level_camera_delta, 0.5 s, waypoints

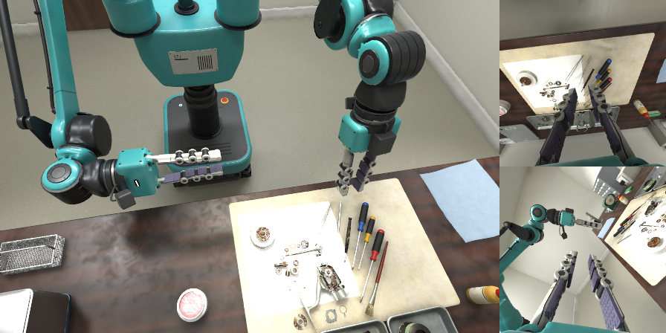R -55 442 255, 98 1 18, 4 96 -29, 24. L 232 479 235, 10 95 -30, 96 0 29, 25. Camera 1436, 4 87 49, 100 -4 0

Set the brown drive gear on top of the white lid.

R500500500500500500500 L508487519501500500501
